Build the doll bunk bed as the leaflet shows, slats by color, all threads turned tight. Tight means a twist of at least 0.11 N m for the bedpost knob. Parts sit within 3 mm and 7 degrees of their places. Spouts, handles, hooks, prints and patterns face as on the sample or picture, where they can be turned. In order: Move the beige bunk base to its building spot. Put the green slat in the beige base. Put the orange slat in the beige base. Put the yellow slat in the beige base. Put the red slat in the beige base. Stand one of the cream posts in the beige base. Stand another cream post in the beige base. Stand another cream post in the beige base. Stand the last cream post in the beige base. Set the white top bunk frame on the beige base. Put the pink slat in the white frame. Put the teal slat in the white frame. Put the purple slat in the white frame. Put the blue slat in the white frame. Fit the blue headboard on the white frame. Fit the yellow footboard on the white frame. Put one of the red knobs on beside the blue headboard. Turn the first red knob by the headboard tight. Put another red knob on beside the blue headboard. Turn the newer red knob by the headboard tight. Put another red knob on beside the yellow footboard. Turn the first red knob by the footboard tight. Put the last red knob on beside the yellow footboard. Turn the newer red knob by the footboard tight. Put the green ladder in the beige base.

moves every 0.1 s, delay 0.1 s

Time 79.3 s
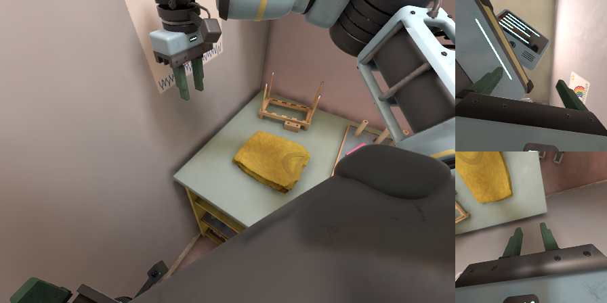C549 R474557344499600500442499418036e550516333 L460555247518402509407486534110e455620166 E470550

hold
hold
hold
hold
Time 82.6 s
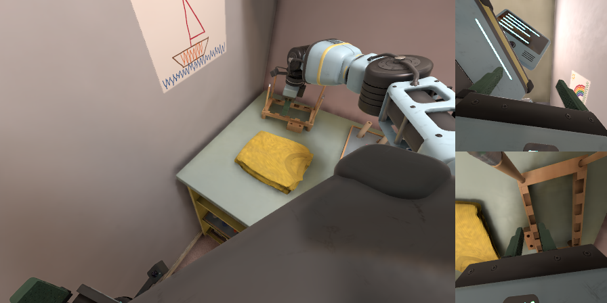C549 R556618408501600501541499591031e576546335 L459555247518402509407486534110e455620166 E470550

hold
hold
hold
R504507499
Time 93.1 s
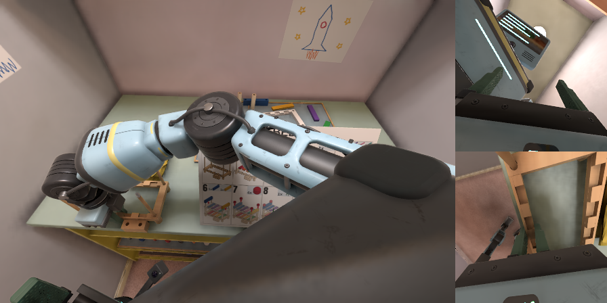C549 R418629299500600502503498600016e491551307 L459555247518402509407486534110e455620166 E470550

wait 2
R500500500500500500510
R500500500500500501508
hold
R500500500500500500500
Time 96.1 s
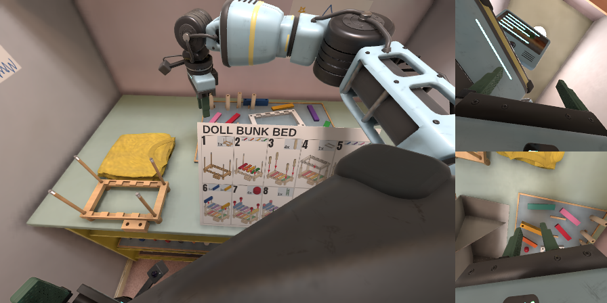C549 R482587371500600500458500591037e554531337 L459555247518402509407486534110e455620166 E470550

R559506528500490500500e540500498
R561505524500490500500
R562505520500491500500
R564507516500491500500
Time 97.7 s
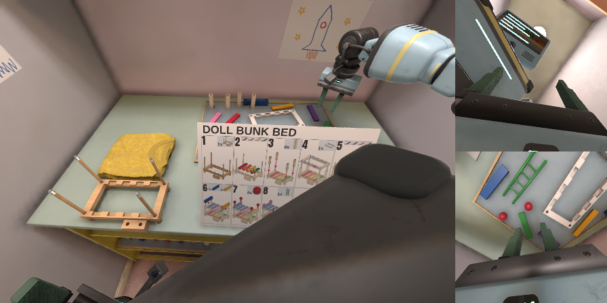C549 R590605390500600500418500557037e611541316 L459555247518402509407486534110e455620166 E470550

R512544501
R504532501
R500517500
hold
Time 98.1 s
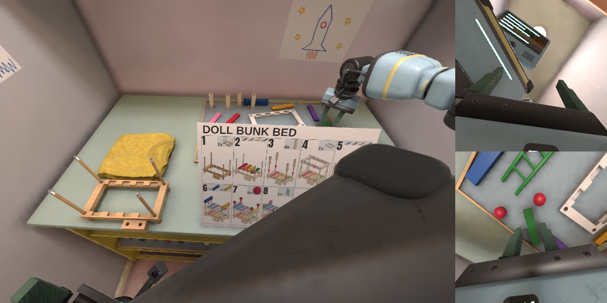C549 R595622390500600500416500555037e609545318 L459555247518402509407486534110e455620166 E470550

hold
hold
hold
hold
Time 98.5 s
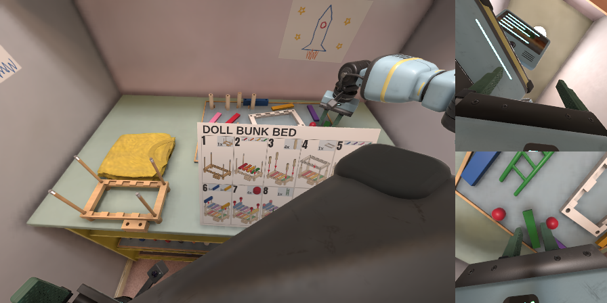C549 R595622390500600500416500555037e609545318 L459555247518402509407486534110e455620166 E470550

R503506504
R506513507
R507517508500500499500
R507518507
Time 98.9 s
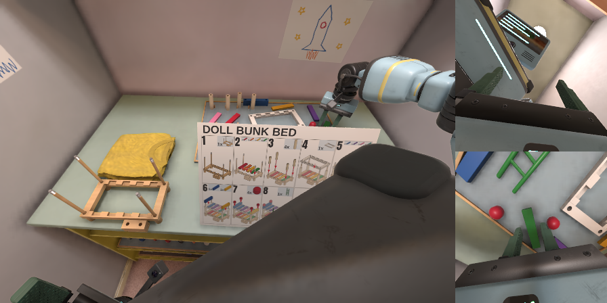C549 R597626392500600500416500555037e606547320 L459555247518402509407486534110e455620166 E470550

R504516505501500500500
R501512502
R500507500
R500503500
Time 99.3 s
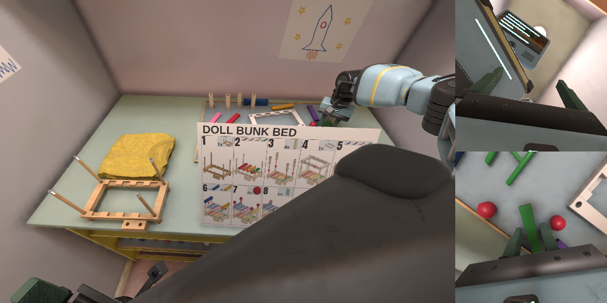C549 R598632394501600501416500555037e604549321 L459555247518402509407486534110e455620166 E470550

hold
R500501500
R500501500500500500463
R500500500
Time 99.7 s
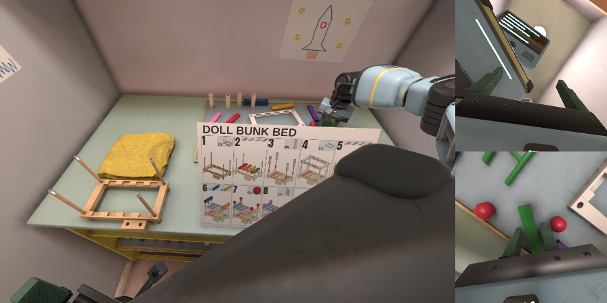C549 R598632394501600501416500555037e603550321 L459555247518402509407486534110e455620166 E470550

hold
hold
hold
hold
hold
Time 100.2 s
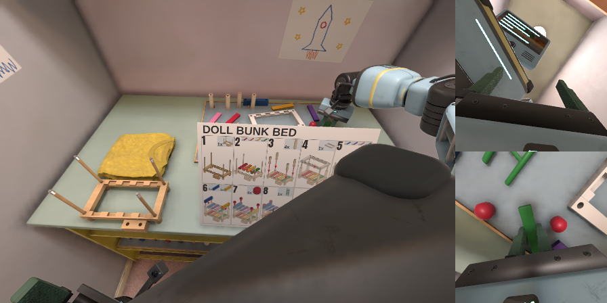C549 R598632394501600501416500555021e603550321 L459555247518402509407486534110e455620166 E470550

hold
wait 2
R499487500e503491499
R496473500
R486460499500499500500
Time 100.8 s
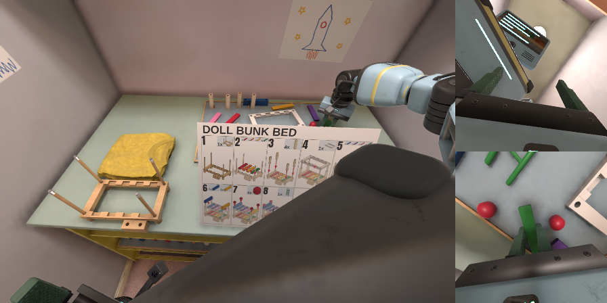C549 R597627394501600501417500555021e605546321 L459555247518402509407486534110e455620166 E470550

R473457499500498500500
R457464500500496500500
R444476500499495500500
R437483500499495500500
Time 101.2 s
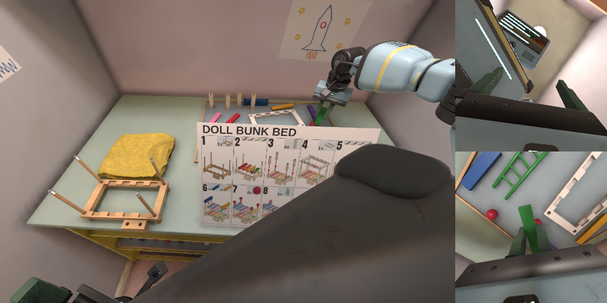C549 R580612393500600501414500551021e604542322 L459555247518402509407486534110e455620166 E470550

R436486499500495500500
R435487499500495500500e473492517
R436488499500495500500e469491518
R436487499500495500500
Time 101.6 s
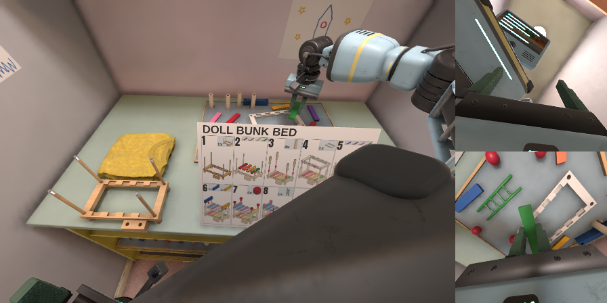C549 R552606393501600501410500544021e593539328 L460555247518402509407486534110e455620166 E470550

R436487497500495500500
R436488494500495501500
R437488491500495501500
R439487486500495500500
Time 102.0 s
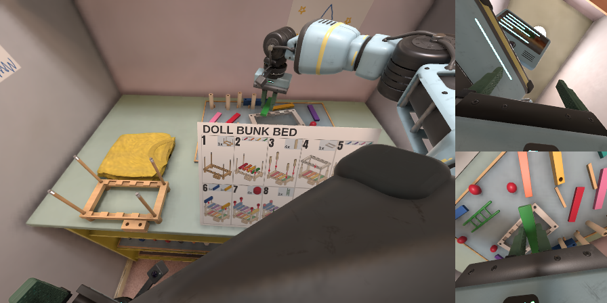C549 R525600390500600501407500537021e577537334 L460555247518402509407486534110e455620166 E470550

R440486482500495500500e462491509
R441486478500494500500e465490505
R442486473500494500500e465491504
R445486468500494500500e469493502
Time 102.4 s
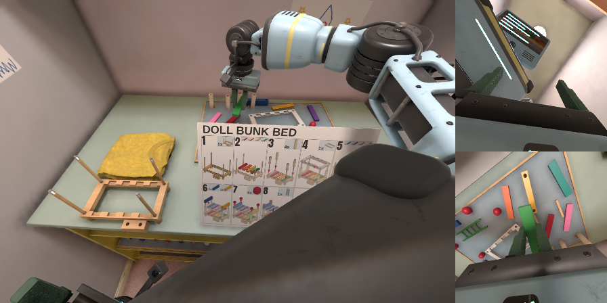C549 R499595381500600501404500530021e562533337 L459555247518402509407486534110e455620166 E470550

R448486465500495501500e470491501
R450486462500495501500
R453487457499495500500
R456487454499494500500
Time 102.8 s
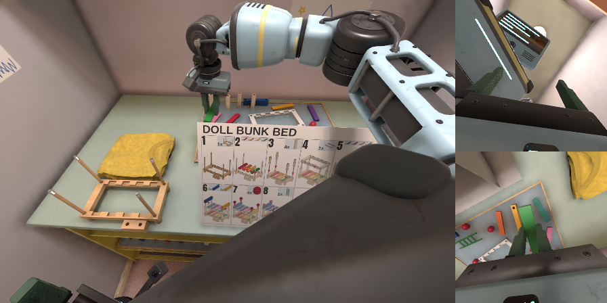C549 R477588364500600501402500522021e549529337 L459555247518402509407486534110e455620166 E470550

R459487452500495500500
R460487450500495500500
R461487449500495500500
R462488449500495500500e467489490
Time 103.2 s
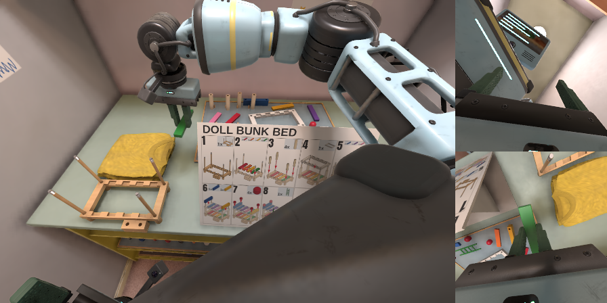C549 R459583343500600501401500514021e536526334 L459555247518402509407486534110e455620166 E470550

R462488449500495501500e464490488
R462492448499495500500e462493485
R463498449499495500500
R467517456500496500500
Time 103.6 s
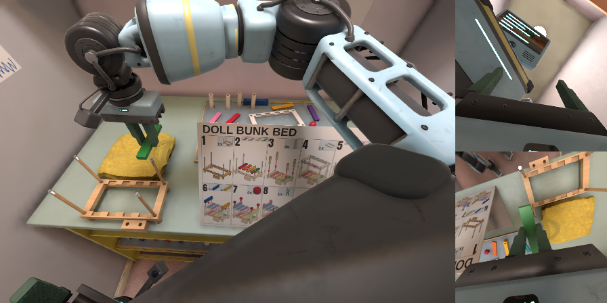C549 R443580321500600501400500507021e519523328 L459555247518402509407486534110e455620166 E470550

R474537465500496501500
R484553479
R493561491
R498564498
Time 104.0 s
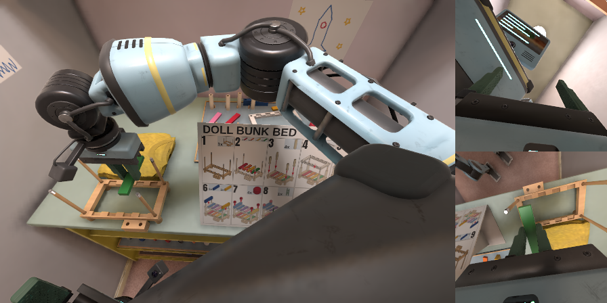C549 R435600310500600501400500503021e510534324 L459555247518402509407486534110e455620166 E470550

R500560500500500500500
R501548500e495523497
R500533500
R500516501
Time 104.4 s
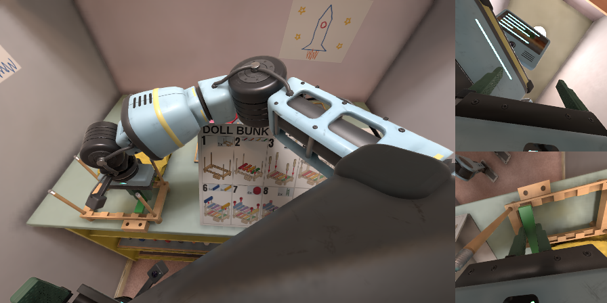C549 R435621310500600501400500503021e508545323 L459555247518402509407486534110e455620166 E470550

hold
R500500500
hold
hold
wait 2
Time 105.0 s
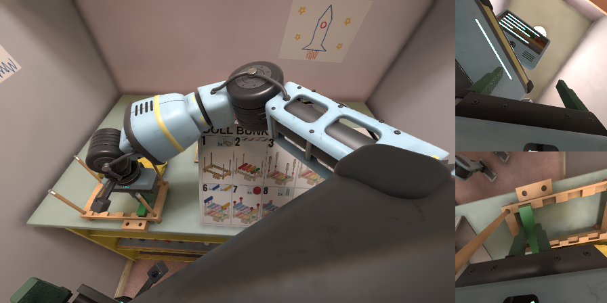C549 R435623310500600501400500503021e508546323 L459555247518402509407486534110e455620166 E470550

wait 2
R501500500
R501501500
R500503500
R500504500
R500505499
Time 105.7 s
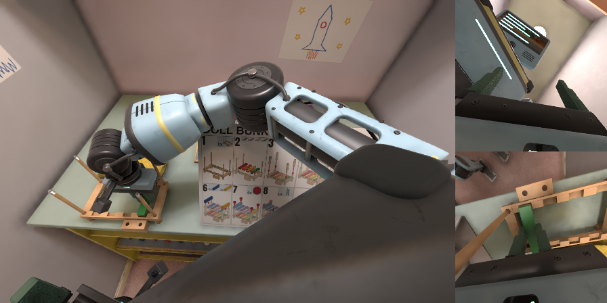C549 R435624310500600501400500503021e508546323 L459555247518402509407486534110e455620166 E470550

R500505500
R500505500
R500504500
R500503500
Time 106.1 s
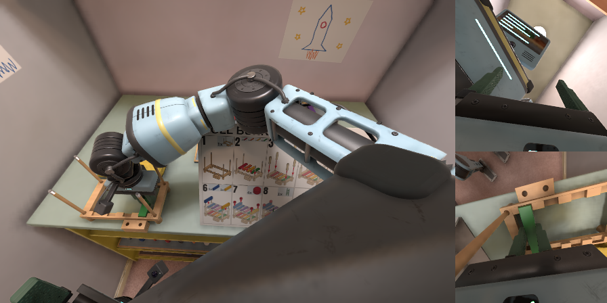C549 R436626310500600501400500503021e508547323 L459555247518402509407486534110e455620166 E470550

hold
hold
R500500500
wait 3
R500500500500500500510
R500500500500500500504
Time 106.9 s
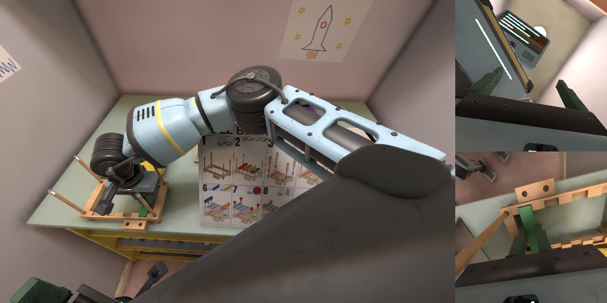C549 R435626310500600501400500503029e508547323 L459555247518402509407486534110e455620166 E470550

hold
hold
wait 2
R500487500
R500472500
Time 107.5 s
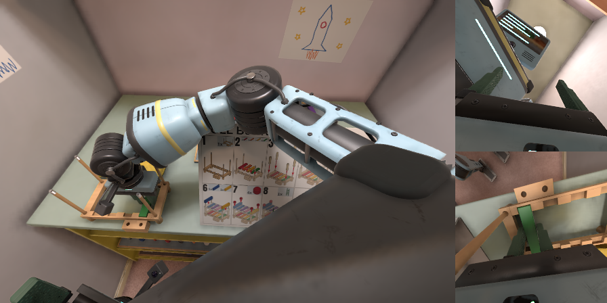C549 R436625310500600501400500503025e508546323 L459555247518402509407486534110e455620166 E470550

R500455500
R501445500
R502439504
R505441509500501500512
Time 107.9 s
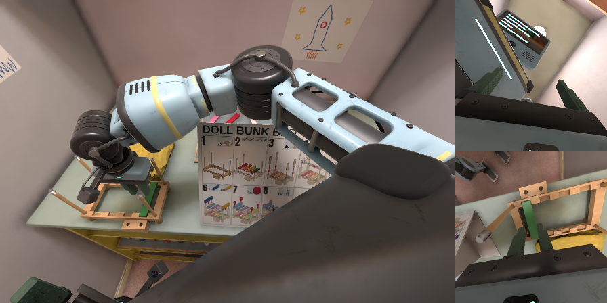C549 R436605310499600501400499503025e511534325 L459555247518402509407486534110e455620166 E470550

R511448521500503500500
R517457534500505499500
R522472546500506499500
R526486552500506500500e527492511
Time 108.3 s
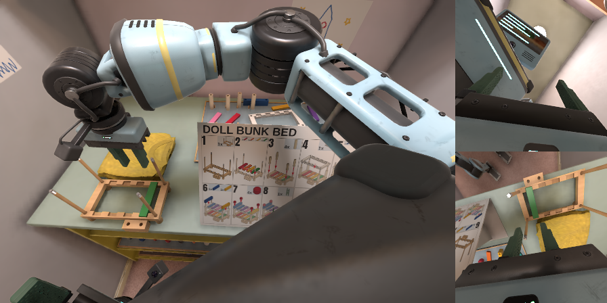C549 R441584321500600501400500509037e519526328 L459555247518402509407486534110e455620166 E470550

R529495555500507500500
R532498554500508500500
R537502549500508500500
R543501545500508500500
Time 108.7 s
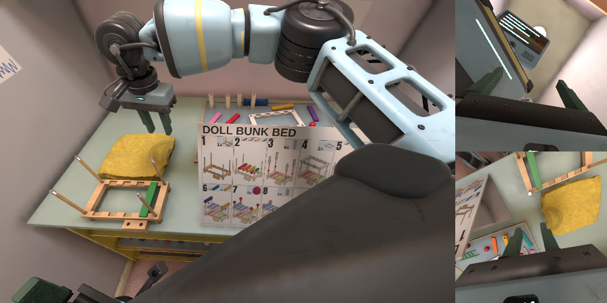C549 R454582344500600501402499519037e532526333 L459556248518402509407486534110e455620166 E470550

R549500537500508500500
R554500529500508500500
R557499521500508500500e550497504
R560500514500508499500
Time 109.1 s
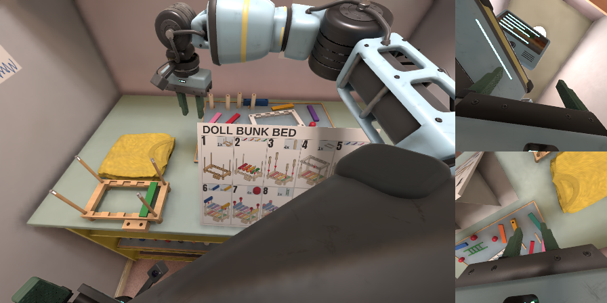C549 R476582359499600501405499531037e553526336 L459556247518402509407486534110e454621166 E470550

R561502508500508499500
R561505505500507500500
R557518504500507500500
R549531504500506499500
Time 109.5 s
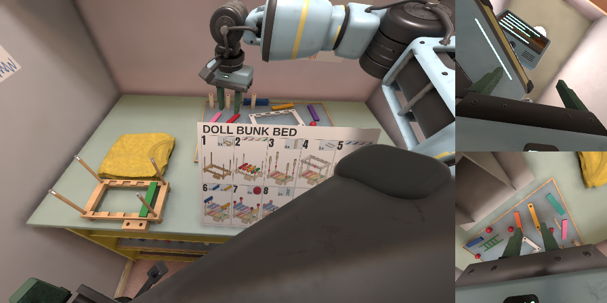C549 R502583363499600501409499542037e577529334 L460555247518402509407486534110e455620166 E470550

R534545502500504499500e527516493
R520554502500502500500e513517497
R509559501500501500500
R503558500
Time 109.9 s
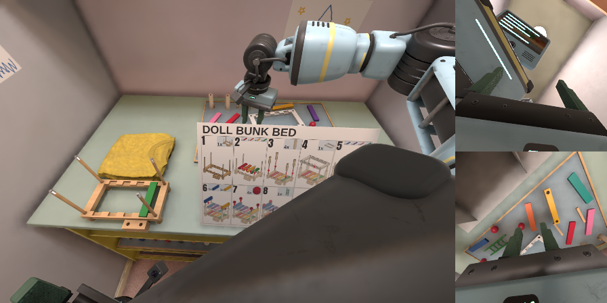C549 R515604364500600501411500546037e584537332 L459555247518402509407486534110e455620166 E470550

R500545500
R499531500
R500515500
R500505500
